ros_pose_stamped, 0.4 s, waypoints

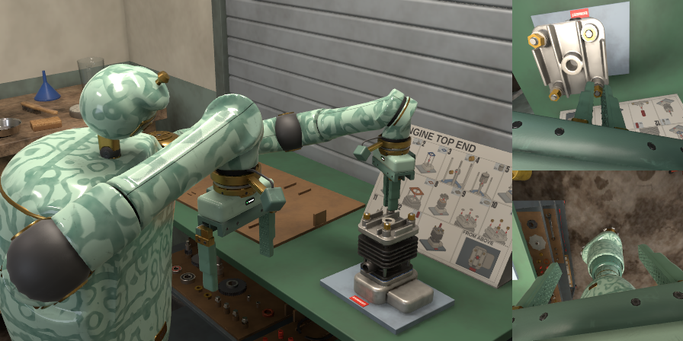R 399 -232 345, 0 0 -100, -44 -90 0, 110. L 581 314 208, 0 -1 -100, -49 87 0, 12. Base. Camera 647 -1036 833, -24 89 -38, 97 25 -3
right_pose: {position: {x: 0.3990, y: -0.2321, z: 0.3454}, orientation: {x: 0.974, y: -0.226, z: 0.000, w: 0.000}}
right_gripper: {position: 0.1100}
left_pose: {position: {x: 0.5813, y: 0.3142, z: 0.2083}, orientation: {x: 0.253, y: -0.967, z: 0.003, w: 0.003}}
left_gripper: {position: 0.0120}
base: {forward: 0.0000, left: 0.0000, turn_left: 0.000}

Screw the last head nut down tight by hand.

right_pose: {position: {x: 0.3997, y: -0.2311, z: 0.3455}, orientation: {x: 0.974, y: -0.226, z: 0.000, w: 0.001}}
left_pose: {position: {x: 0.5829, y: 0.3164, z: 0.2077}, orientation: {x: -0.222, y: -0.975, z: 0.002, w: -0.003}}
left_gripper: {position: 0.0000}
base: {forward: 0.0001, left: -0.0001, turn_left: 0.000}
